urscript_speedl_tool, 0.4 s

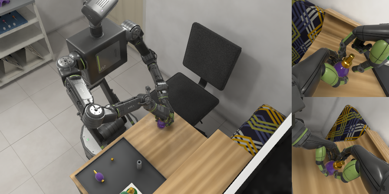R 121 1244 814, 3 100 1, 100 -3 -6, 35, tips 15 22 124, 24 72 126, 6 72 125, -10 39 64, -22 39 59. L 126 1288 818, -43 49 -76, -87 -1 49, 48, tips 16 -14 124, 21 -75 125, 4 -78 125, -12 -77 122, -28 -74 109. Base. Camera 1332, 2 79 62, 100 -2 0

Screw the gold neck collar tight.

speedl(in_tool([0.001, 0.000, 0.000, 0.05, 0.01, -0.94]), a=5) # right
rq_move(161) # right
set_thumb([0.000, 0.000, 0.000]) # right
set_index([0.000, 0.000, 0.000]) # right
set_middle([0.000, 0.000, 0.000]) # right
set_ring([0.000, 0.002, 0.003]) # right
set_little([0.000, 0.000, 0.000]) # right
speedl(in_tool([0.000, 0.000, 0.000, 0.00, 0.00, 0.00]), a=5) # left
rq_move(167) # left
set_thumb([0.000, 0.000, 0.000]) # left
set_index([0.000, 0.000, 0.000]) # left
set_middle([0.000, 0.000, 0.000]) # left
set_ring([0.000, 0.000, 0.000]) # left
set_little([0.000, 0.000, 0.000]) # left
set_base([0.000, 0.000, 0.000])
